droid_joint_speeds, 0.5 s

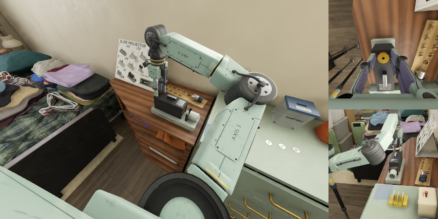R joints 25 107 -74 96 -71 103 0, 668 216 968, 0 0 -100, 97 -25 0, 38. Torso joints 591. Camera 231 27 1321, 65 24 -72, 34 -94 0

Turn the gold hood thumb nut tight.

[0.00, 0.00, 0.01, 0.00, 0.00, 0.01, -2.05, 0.68, 0.000]
